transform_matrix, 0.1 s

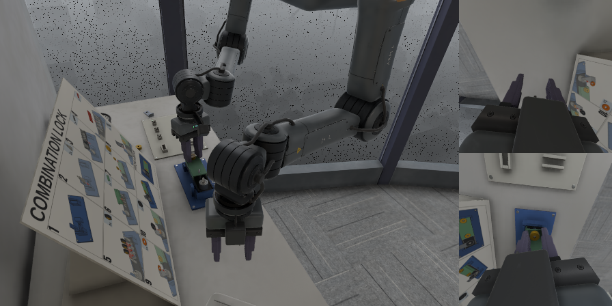R 320 3 59, 0 0 -100, -96 -28 0, 26. L 347 365 90, 0 0 -100, 95 -32 0, 49. Base. Camera 494 698 595, -31 -74 -60, -93 37 2
right matrix: 0.281 -0.960 -0.003 0.320 -0.960 -0.281 0.004 0.003 -0.005 0.002 -1.000 0.059; gripper: 0.026
left matrix: 0.315 0.949 0.002 0.347 0.949 -0.315 0.001 0.365 0.001 0.002 -1.000 0.090; gripper: 0.049
base: 0.000 0.000 0.000

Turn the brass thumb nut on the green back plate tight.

right matrix: 0.356 -0.935 -0.004 0.320 -0.935 -0.356 0.003 0.003 -0.005 0.002 -1.000 0.059; gripper: 0.025
